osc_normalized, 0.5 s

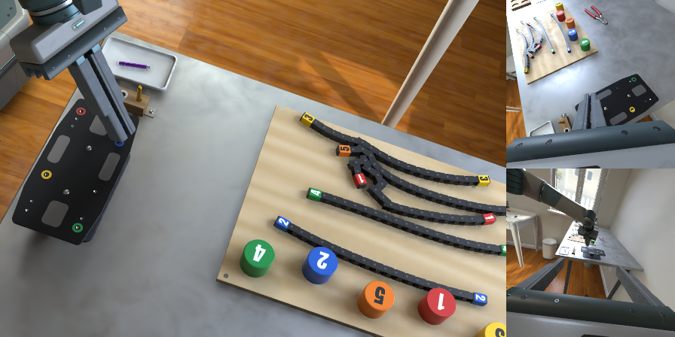R 597 -64 242, 65 70 -30, 75 -65 12, 128. L 903 296 82, 46 33 -82, 58 -82 -1, 4. Camera 1411 152 839, -45 32 -83, 31 93 19

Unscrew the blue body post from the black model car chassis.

[0.000, -0.002, 0.000, 0.000, 0.000, 0.000, -1.00, 0.005, -0.002, 0.007, -0.001, 0.006, 0.309, 0.99]
